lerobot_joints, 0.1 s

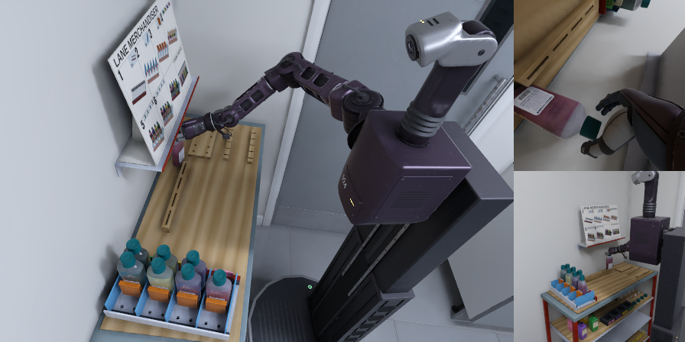R joints 68 72 -112 82 -64 -23 86, 546 -462 178, 68 -57 -47, 65 76 0, 56, tips 12 5 105, 20 73 106, 5 74 105, -8 33 55, -18 33 50. Torso joints 857. Base. Camera 447 432 954, -15 -66 -73, -99 10 12
{"j1.pos": 67.9, "j2.pos": 72.1, "j3.pos": -111.6, "j4.pos": 81.9, "j5.pos": -63.7, "j6.pos": -23.4, "j7.pos": 86.2, "grip.pos": 69, "thumb_x.pos": 12.3, "thumb_y.pos": 5.3, "thumb_z.pos": 104.7, "index_x.pos": 19.8, "index_y.pos": 73.4, "index_z.pos": 105.6, "middle_x.pos": 5.1, "middle_y.pos": 73.6, "middle_z.pos": 105.4, "ring_x.pos": -8.4, "ring_y.pos": 33.5, "ring_z.pos": 55.5, "little_x.pos": -17.9, "little_y.pos": 33.2, "little_z.pos": 50.0, "t1.pos": 857.4, "forward.pos": 0.0, "left.pos": 0.0, "turn_left.pos": 0.0}

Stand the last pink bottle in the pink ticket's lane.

{"j1.pos": 66.6, "j2.pos": 70.3, "j3.pos": -110.7, "j4.pos": 77.9, "j5.pos": -67.9, "j6.pos": -22.7, "j7.pos": 91.2, "grip.pos": 70, "thumb_x.pos": 12.4, "thumb_y.pos": 4.6, "thumb_z.pos": 104.7, "index_x.pos": 19.8, "index_y.pos": 73.5, "index_z.pos": 105.5, "middle_x.pos": 5.0, "middle_y.pos": 74.1, "middle_z.pos": 105.4, "ring_x.pos": -8.4, "ring_y.pos": 33.5, "ring_z.pos": 55.8, "little_x.pos": -17.8, "little_y.pos": 33.2, "little_z.pos": 50.0, "t1.pos": 857.4, "forward.pos": -0.1, "left.pos": 0.1, "turn_left.pos": 0.0}
